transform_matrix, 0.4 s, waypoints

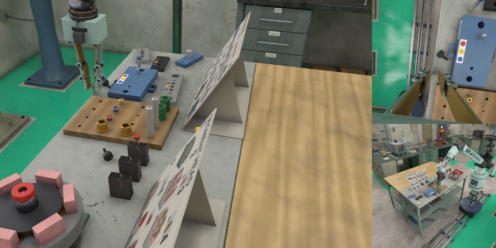R 811 -270 896, 0 0 -100, 1 -100 0, 30. Base. Camera -253 -853 1515, 81 18 -56, 23 -97 2
matrix: 1.000 0.009 0.000 0.811 0.009 -1.000 0.002 -0.270 0.000 -0.002 -1.000 0.896; gripper: 0.030
base: 0.000 0.000 0.000

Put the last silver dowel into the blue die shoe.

matrix: 1.000 0.009 0.002 0.811 0.009 -1.000 0.001 -0.270 0.002 -0.001 -1.000 0.896; gripper: 0.000
